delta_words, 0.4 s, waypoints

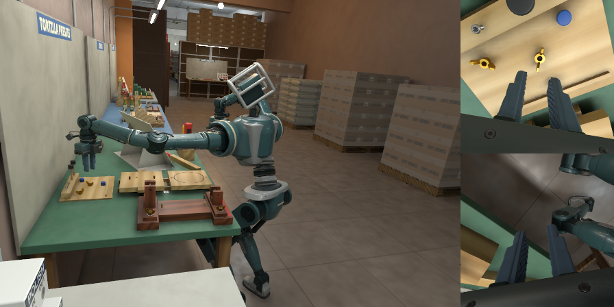R -41 434 1775, 0 100 0, 93 0 -36, 23. L -587 490 1241, -1 100 1, 33 0 94, 25. Base. Camera 1387, 2 29 96, 100 -8 0

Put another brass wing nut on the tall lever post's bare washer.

L left 7 down 21 away 9 tipaway 0 B500500500
